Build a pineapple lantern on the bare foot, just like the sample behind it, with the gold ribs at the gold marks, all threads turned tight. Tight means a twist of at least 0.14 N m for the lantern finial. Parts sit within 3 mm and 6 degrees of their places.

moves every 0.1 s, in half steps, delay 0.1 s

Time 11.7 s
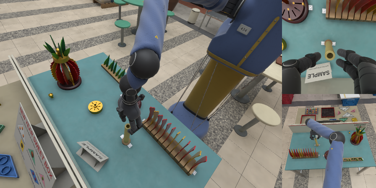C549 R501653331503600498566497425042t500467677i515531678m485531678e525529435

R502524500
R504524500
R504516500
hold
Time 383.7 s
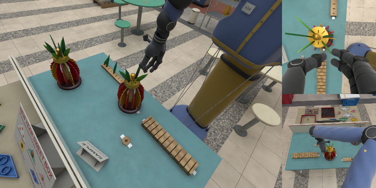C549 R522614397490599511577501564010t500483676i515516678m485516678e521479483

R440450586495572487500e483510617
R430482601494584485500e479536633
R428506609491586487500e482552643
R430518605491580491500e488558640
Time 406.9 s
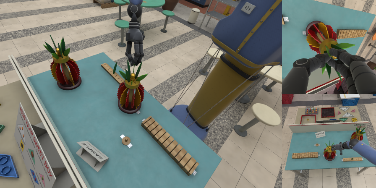C549 R502624416507585448565457438000t500493676i515509678m485506676e521515561

hold
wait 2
R502500496500496500500
R501502494500494500500i500491496
R501504494
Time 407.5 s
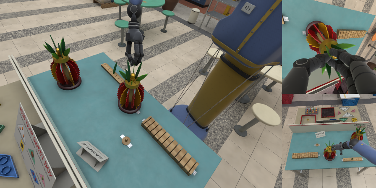C549 R501624416508585448567457439000t500493676i515509678m485506676e520515561

R502502496
R504502498
hold
R504502498
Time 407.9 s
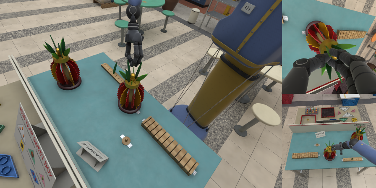C549 R501625416508585448567457439000t500493676i515509678m485506676e520516560

R504502498
R502504498
R502504498
hold
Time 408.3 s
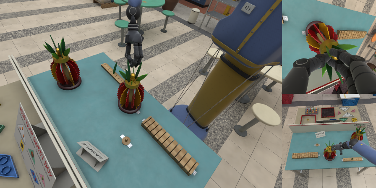C549 R501627416508585448567457439000t500493676i515509678m485506676e520516560

hold
hold
hold
R504502502496500502500
R504508504494500501500
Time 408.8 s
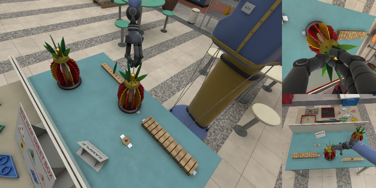C549 R501627415508585448567457440000t500493676i515509678m485506676e520516560

R506510505494500501500
R504506502
hold
R502500498
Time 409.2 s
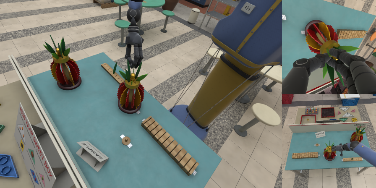C549 R502629416507583445567455441000t500493676i515509678m485506676e521519563

hold
hold
Rt500496499i500503500m500504500
hold
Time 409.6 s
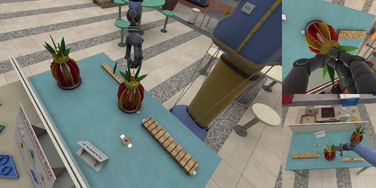C549 R501629416507583445567455441000t500493676i515509678m485506676e521519563

Rm500504500
Rt500496499i500503499m500505501
Rt500494501i500503499m500505501
Rt500493502i500504500m500506501
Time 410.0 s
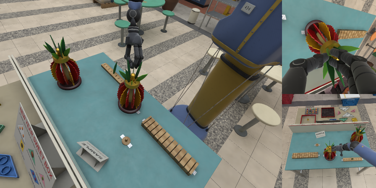C549 R501629416507583445567455441003t500487674i515513677m485512677e521519563

Rt500494502i500506501m500506501
Rt500496501m500505501
hold
hold
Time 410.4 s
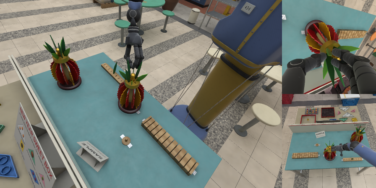C549 R501629416507583445567455441015t500480676i515518678m485518678e521519563

Rt500499500
hold
R504494500
R505478511t500503499i500499500m500498499e507490513
R503460525500502500500t500502500i500498500m500498500e515478532
R494448540502510500500t500503499m500497499
R484448553506520501500t500505498i500496499m500495499
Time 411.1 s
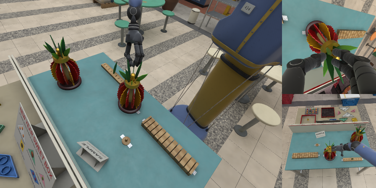C549 R501626419507583445567455441013t500482676i515518678m485517678e523517566

R468470575512532499500t500501500i500499500m500499500
R455502594516540498500t500502500i500498500m500498500e527492549
R453532595517540496500t500497502i500501501m500503501e522502539
R456550588515538496500m500502501e517512532
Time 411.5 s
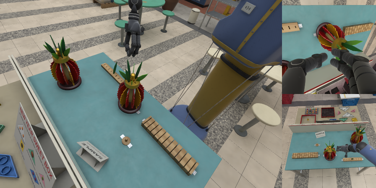C549 R495620435496587451552460425008t500484675i515515677m485514677e528514577

R461564582515534496500e511522523
R463566576512528497500e510524521
R463570576510528497500e510528519
R464568574510528497500e508524517
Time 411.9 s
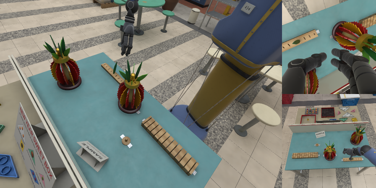C549 R485633453489591461530466411011t500482677i515516678m485516678e531517583

R466570575510526497500e503528506
R464568572511526495500e503526508
R466572569509526495500e500528502
R469572561508522497500e496526496
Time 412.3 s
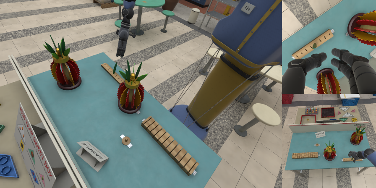C549 R476651472485595471508472404011t500482677i515516678m485516678e533524585

R478566538506514499500
R487556511
R496532498
R502510498500502502500
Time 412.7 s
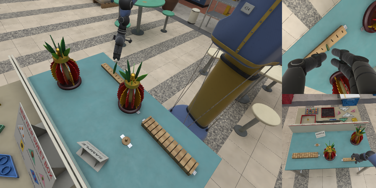C549 R471665479485596475500475403011t500482677i515516678m485516678e531528583

hold
R504496500500500500500
hold
hold
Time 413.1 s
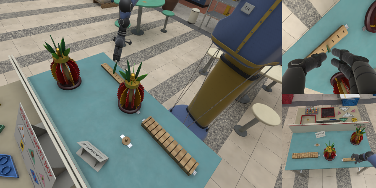C549 R471665479484596475499475403011t500482677i515516678m485516678e531528583

hold
hold
R504496496
hold
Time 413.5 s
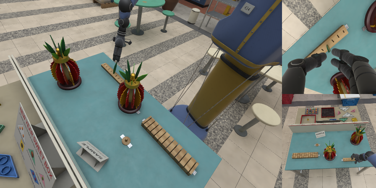C549 R471665479484596475499475403011t500482677i515516678m485516678e531529583

hold
hold
R498510496
R495522493
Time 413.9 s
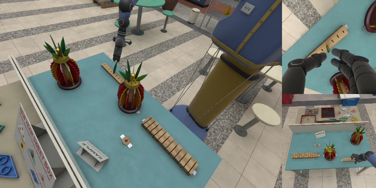C549 R471665478484596475499475403011t500482677i515516678m485516678e531529583

R495524491
R497518494
R500514496
R500512496e492506485
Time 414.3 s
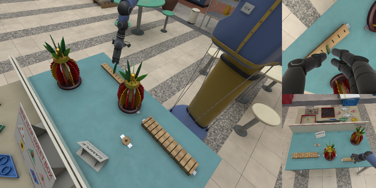C549 R469670477484596475499475403011t500482677i515516678m485516678e529531580

R498514496
R498512496
R502508498
R502500498
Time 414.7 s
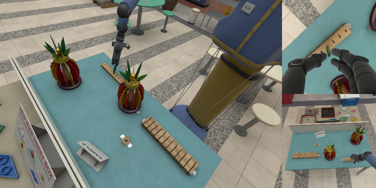C549 R469674477484596475499475403011t500482677i515516678m485516678e528532578

hold
hold
Rt500505500i500495500m500495500
hold
Rt500505500i500495500m500494500
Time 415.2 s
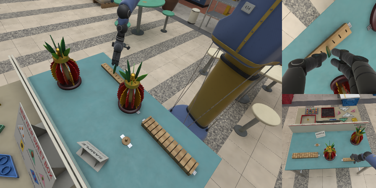C549 R469674476484596475499475403008t500484677i515514678m485514678e528532578

Rt500505500i500495500m500494500
R502490498t500503500i500498500m500498500
R502476498t500504499i500497499m500497499
R504456496500496500500t500507497i500494498m500495498
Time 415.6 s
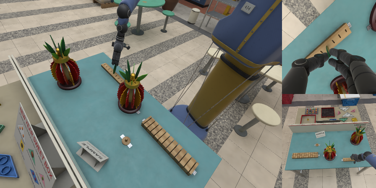C549 R468673476484596475499475403000t500490677i515510678m485509678e528532578

R507436495500490500500t500510496i500492497m500492497
R513422477500468500500i500492497e502464500
R523418456502436500500i500492497e488456479
R529416441502414500500i500491497e478446459
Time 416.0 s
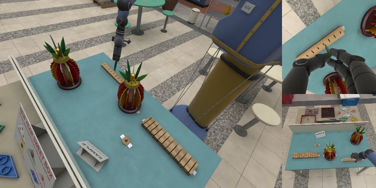C549 R470660473488595472516474405000t500492676i515509678m485505677e529527580

R531416435502406498500e472444443
R529414435500406498500e468440426
R531418437500406496500m500495498e467440418
R531414435502406498500e466438406
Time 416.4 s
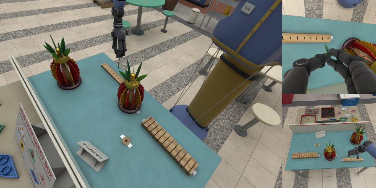C549 R477643460508596472572475435000t500492676i515508678m485505677e525515570

R533416435502406498500e467454400
R534414433502404498500
R534416433502406498500
R534416431502406498500
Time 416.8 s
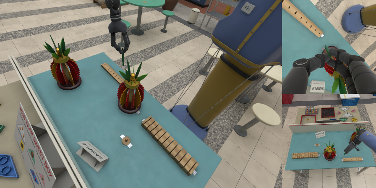C549 R484623445525596486597475504000t500492676i515508678m485504677e518498545

R536416432504406498500e495406348
R536416432504406500500
R536414432502404500500
R538416434502404500500
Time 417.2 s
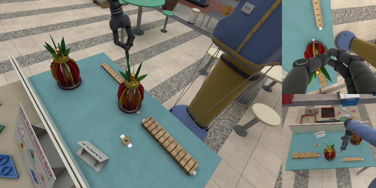C549 R490608433528596503578475557000t500492676i515508678m485504677e518483523

R537420436502406500500e542406356
R537428436502406500500
R537438438502406500500
R537452440502408502500
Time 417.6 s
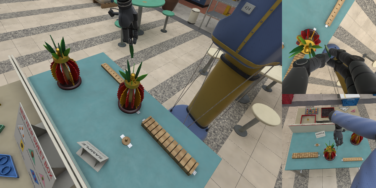C549 R498591419517596523515475596000t500492676i515508678m485504677e529459490

R535464441502408502500
R534476445502408500500e536470432
R534486447500408500500e528480451
R534496447498408500500e515492470
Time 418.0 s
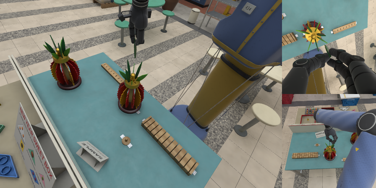C549 R504586408501596529459474587000t500492676i515508678m485504677e537450477

R534496447498408502500e510494479
R534502447498408502500e508496487
R534508447498408502500e494508497
R531534455500418500500i500491496e484524498
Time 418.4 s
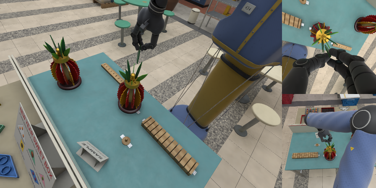C549 R510587397482596522413474542000t500492676i515508678m485504677e541447472

R522568468498440500500e477538487
R512590483498464500500
R502592498
R495580508
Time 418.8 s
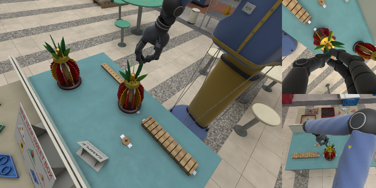C549 R513601391475596513404474505000t500492676i515508678m485504677e538454469

R495564511
R499542510
R502518504
hold
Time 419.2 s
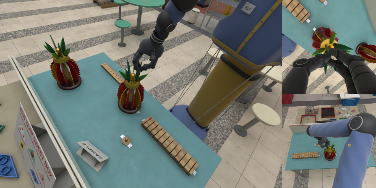C549 R511614393475596513404474505000t500492676i515508678m485504677e533463467

hold
hold
hold
hold
hold
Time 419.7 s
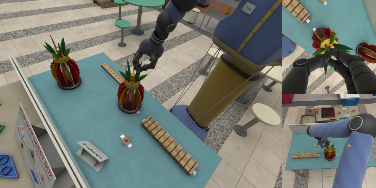C549 R511614393475596513404474506000t500492676i515508678m485504677e532463467

R500498498
R498498496
R498500496
R502502498
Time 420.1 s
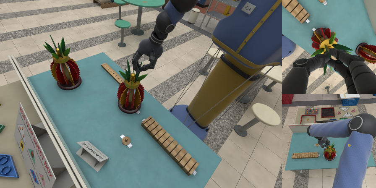C549 R510614393475596513404474506000t500492676i515508678m485504677e532464467

R504502500
R504502500
R502502498
R502502498
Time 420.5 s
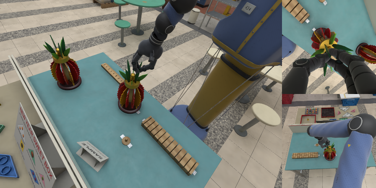C549 R510615393475596513404474506000t500492676i515508678m485504677e532464467

R504502498
R504504500
hold
hold
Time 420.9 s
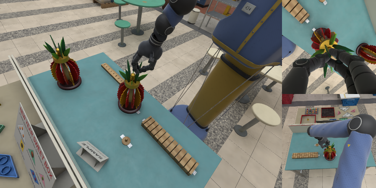C549 R510617393475596513404474506000t500492676i515508678m485504677e532465467

hold
R506502497502500502500
R511508495503500506500
R511510495i500490495
R508506497502500504500
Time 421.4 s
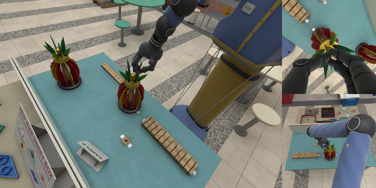C549 R511618392473595514404472505000t500492676i515508678m485504677e532466463

R504502498
hold
hold
hold
